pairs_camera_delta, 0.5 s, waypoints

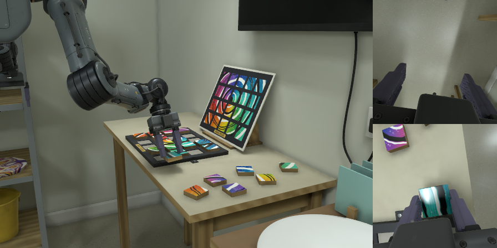R -48 90 1132, 26 96 -11, -89 19 -41, 49. L -669 -75 1357, 1 96 26, 91 -12 40, 94. Base. Camera 1246, -1 -96 -26

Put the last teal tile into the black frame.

R: position x=+82 y=-35 z=+76 rotation rx=-3.1 ry=-41.2 rz=-17.7 grip=-5 | L: position x=+0 y=+0 z=+0 | base forward=+0 left=+0 turn_left=+0.0
